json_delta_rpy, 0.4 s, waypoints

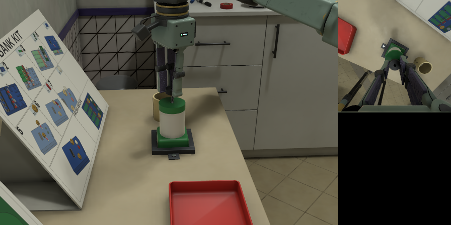R 655 26 144, 0 0 -100, 53 -85 0, 25. Camera 659 812 474, 0 -89 -45, -100 0 -1

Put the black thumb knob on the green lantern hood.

{"arm": {"position": {"x": -0.7, "y": -0.7, "z": -13.8}, "grip": 0.14}}
